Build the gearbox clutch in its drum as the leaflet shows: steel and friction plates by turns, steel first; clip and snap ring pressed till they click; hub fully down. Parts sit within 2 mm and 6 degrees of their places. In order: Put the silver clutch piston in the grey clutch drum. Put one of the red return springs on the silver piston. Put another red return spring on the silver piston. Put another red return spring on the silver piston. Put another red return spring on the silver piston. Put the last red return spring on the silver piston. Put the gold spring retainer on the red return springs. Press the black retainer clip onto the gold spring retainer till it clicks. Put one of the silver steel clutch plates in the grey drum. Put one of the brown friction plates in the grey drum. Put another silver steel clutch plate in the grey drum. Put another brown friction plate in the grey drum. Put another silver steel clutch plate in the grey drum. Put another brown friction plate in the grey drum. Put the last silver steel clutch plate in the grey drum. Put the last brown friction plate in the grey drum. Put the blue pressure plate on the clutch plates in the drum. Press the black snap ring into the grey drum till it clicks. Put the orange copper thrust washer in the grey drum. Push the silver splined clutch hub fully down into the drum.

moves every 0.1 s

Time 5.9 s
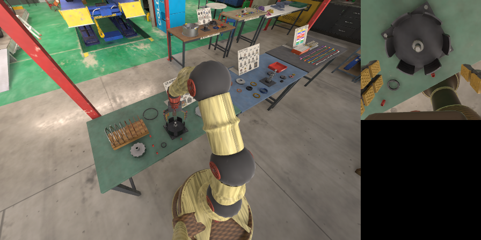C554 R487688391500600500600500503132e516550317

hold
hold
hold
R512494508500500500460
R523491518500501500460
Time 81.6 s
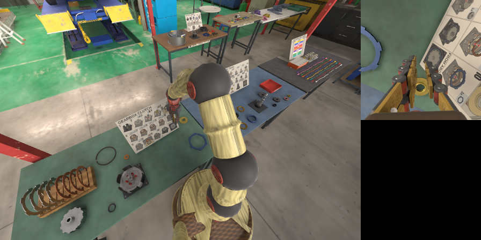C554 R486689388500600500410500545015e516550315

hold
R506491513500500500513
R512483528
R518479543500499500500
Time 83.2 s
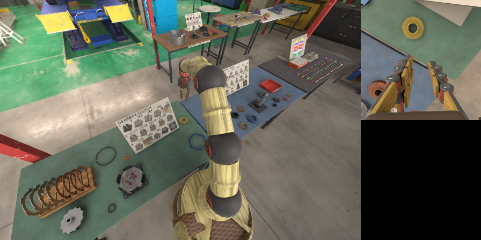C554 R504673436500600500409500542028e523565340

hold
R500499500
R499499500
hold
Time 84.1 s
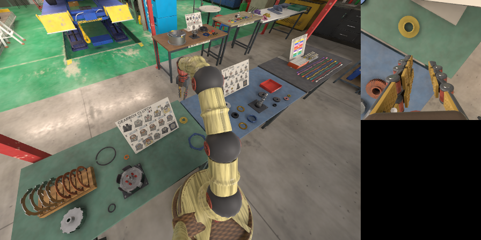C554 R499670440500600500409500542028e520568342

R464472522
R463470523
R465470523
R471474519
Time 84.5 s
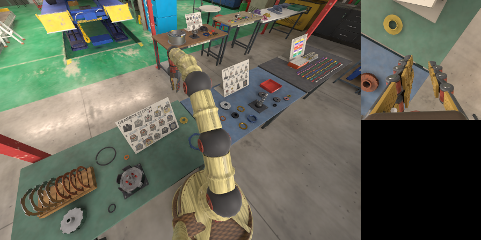C554 R485658450501600500409501542028e513577348

R478480514
R489489507
R497495501
hold
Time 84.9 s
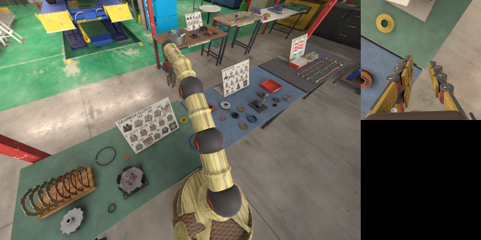C554 R478654453501600500409501542028e510585352

hold
hold
hold
R502499498
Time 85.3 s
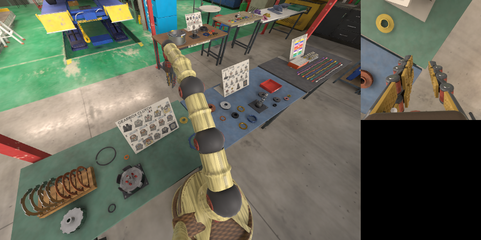C554 R478653454500600500409500542028e510585353

R503499497
hold
hold
hold
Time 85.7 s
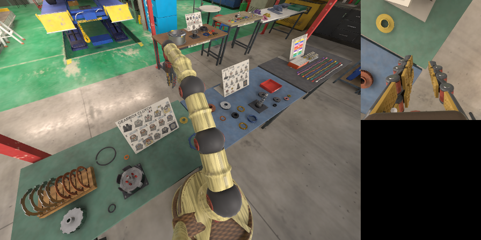C554 R478654453500600500409500542028e510585352

hold
B499503500
B496513500
B492526500
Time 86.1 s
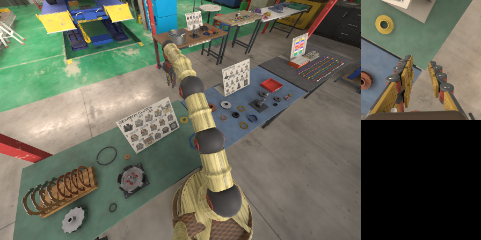C555 R478654453500600500409500542028e509585351

B489537500
B487544500
B486547500
B487545500
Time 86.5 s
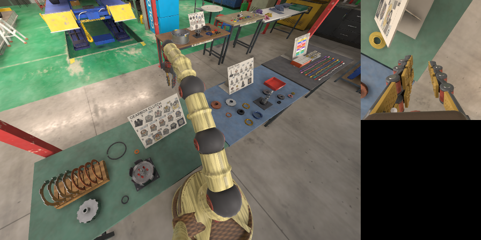C554 R478653453500600500409500542028e513584354

B489538500
B492526500
B496512500
hold
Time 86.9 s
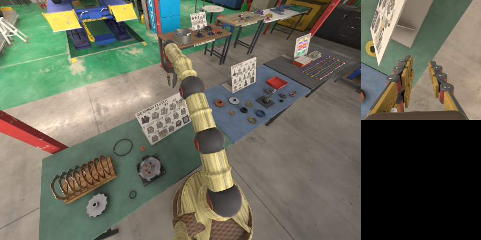C554 R480653454500600500409500542028e512585354

hold
hold
hold
hold
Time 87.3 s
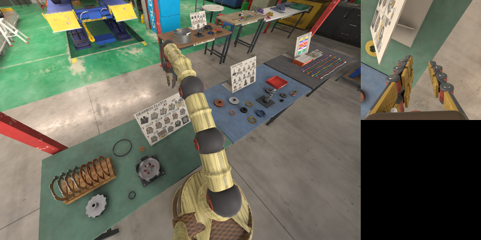C554 R478654453500600500409500542028e510585352

hold
hold
hold
R491502493500503500500
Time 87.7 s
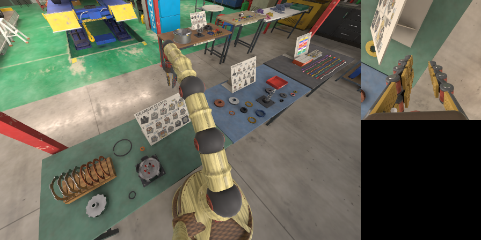C554 R478654453500600500409500542028e510585352

R479507488500506500500
R468518484500510500500
R463529483501514500500
R461538482500517500500
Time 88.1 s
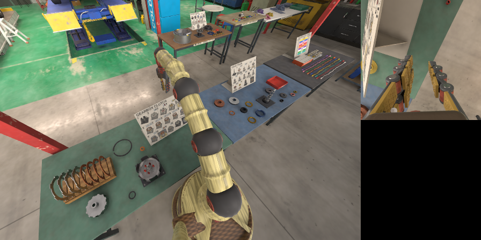C554 R464664448501600500418500557028e504584350

R462538483500519500500
R464539483500520501500
R464538483501520501500
R464538483501520501500
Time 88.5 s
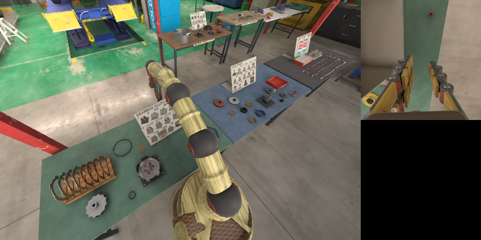C554 R447681441500600500438500578028e495590348

R464538483501520501500
R465540483501519501500
R467541484500518501500
R471540487500516501500
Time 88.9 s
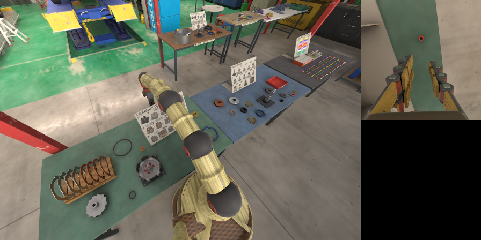C554 R432699435500600500462500592028e486599348

R477538489501513501500
R485531491501509500500
R493522495500506501500
R499511498500503501500
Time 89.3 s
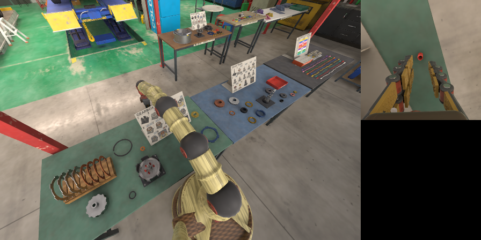C554 R426712432500600500474500596028e482608348

R502503498
hold
hold
R501510499
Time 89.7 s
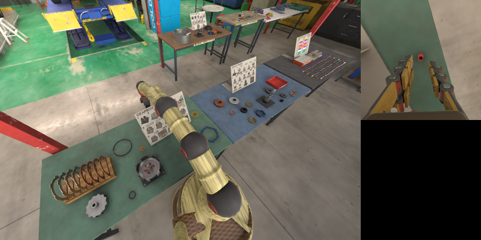C554 R426712433500600500474500597028e481609348

R501522499
R502525498500499500500
R502516499
R502507498
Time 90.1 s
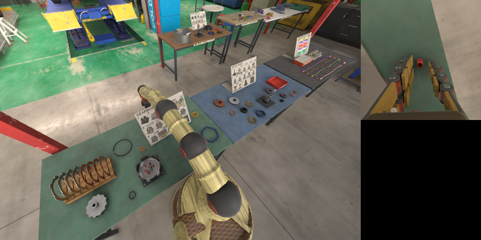C554 R426722432500600500473500596028e481615349

hold
hold
R501497499501500500472
hold
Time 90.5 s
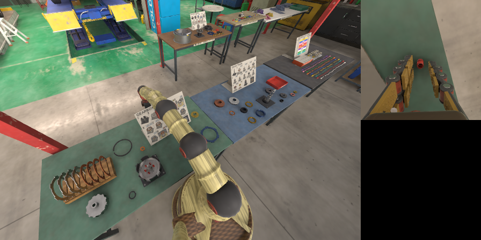C554 R426722432500600501473499596028e480615349

hold
R501498498
hold
hold
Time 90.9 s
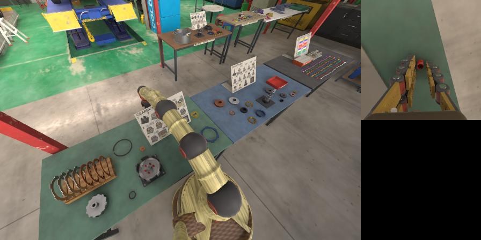C554 R426722432500600501473499596016e480615349

hold
hold
hold
hold
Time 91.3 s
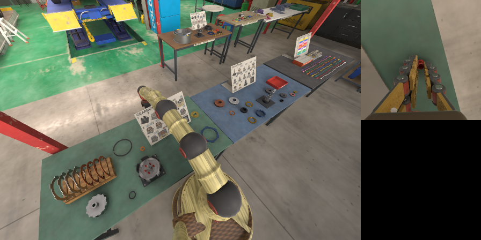C554 R426722432500600501473499596011e480615349

hold
hold
R502496498
hold
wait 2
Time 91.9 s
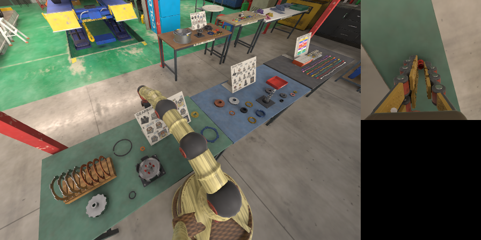C554 R426722432500600501473499596011e480614349

R501498499
R501497499
R502492499
R502484498
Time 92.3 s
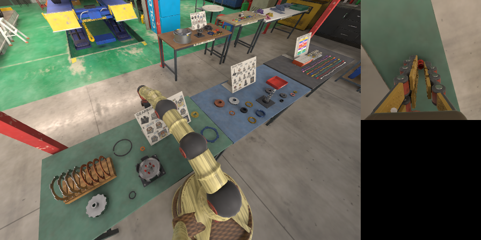C554 R426721432500600501473499596011e480614349

R502466498
R502450497
R502438496
R502436494499501500500
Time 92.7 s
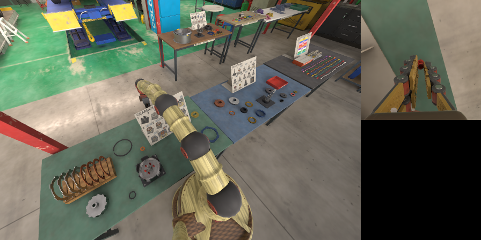C554 R426703431500600501473499596011e482602346

R502435492
R503436490
R504437485
R505437481
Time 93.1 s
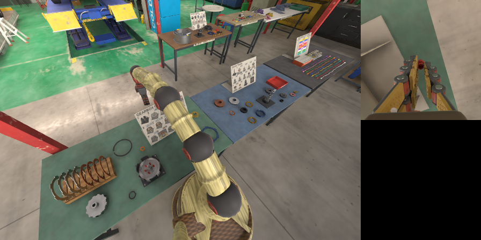C554 R427677428499600501474499596011e485586340

R507440474
R508444467
R510453457
R511463449499501500500
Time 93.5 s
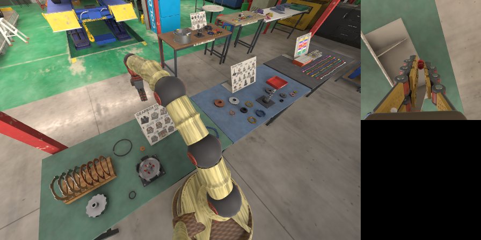C554 R429654414499600501474498596011e490567328

R512478442
R513489439
R514496438
R514498438
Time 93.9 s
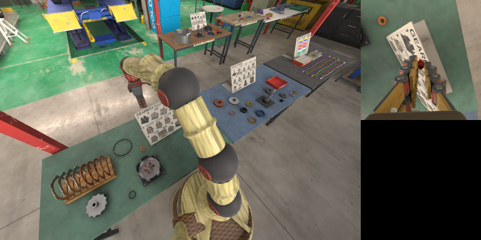C554 R434649390499600501475498597011e498550310

R513499437
R513499437499501499500
R514498436
R514498436
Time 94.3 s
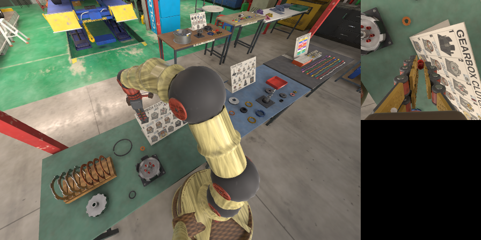C554 R439649364500600502475498597011e507539293

R514498437
R514499438
R513501438
R513505438
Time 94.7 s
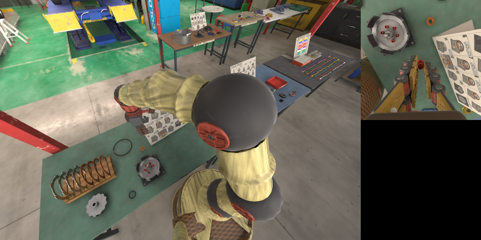C554 R444649338500600502476498597011e517533278

R513515440499501500500
R512526445
R510539454
R508548463
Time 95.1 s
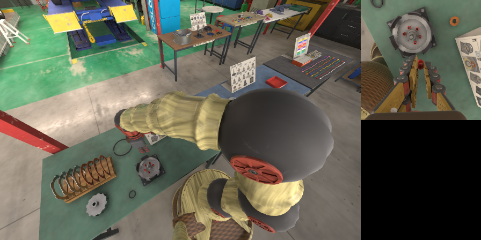C554 R448660316500600502476498597011e522533270

R506555473
R505558481
R504558487
R503554491
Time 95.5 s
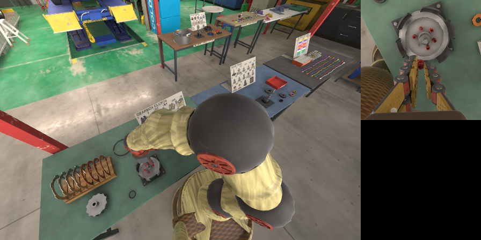C554 R450684307501600501477500597011e512538274

R503543495
R502530497
R502515499
hold
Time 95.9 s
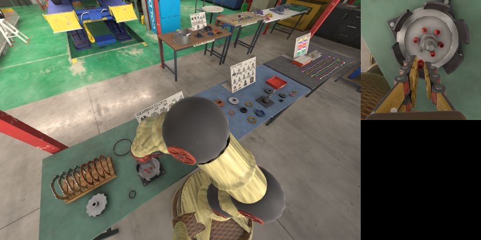C554 R450698306500600501477499597011e504543278

hold
hold
hold
hold
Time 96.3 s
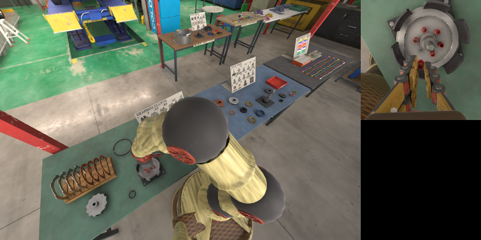C554 R450698306500600501477499597011e503543278

R500500500
R500500500
hold
hold
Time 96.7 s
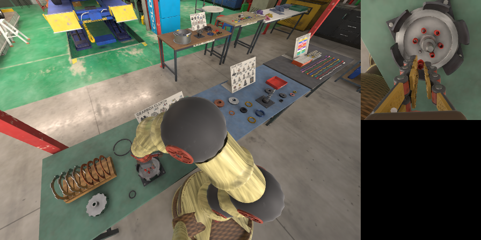C554 R450699306500600501477499597011e503543279

hold
R502503499
R502508499
R501511499
R501512499
